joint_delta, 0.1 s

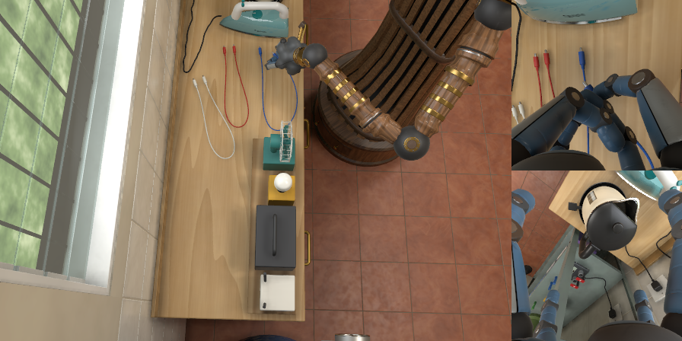R joints -18 104 73 139 -110 -93 -81, 333 -511 344, 5 1 -100, 75 -66 4, 195, tips 0 -110 179, 109 0 179, 0 109 179, -109 0 179. L joints 29 59 -95 114 62 -59 86, 534 -187 69, 4 -62 -78, -100 -6 0, 5, tips 0 6 163, -26 0 111, -1 -19 161, 16 0 142. Torso joints 330. Base. Camera 1139 536 1560, -18 -25 -95, -83 56 1

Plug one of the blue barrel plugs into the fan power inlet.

R500499501500501501500500 L570501487550486482534495t500489491i500500503m501515489r506500492 T501 B500500500
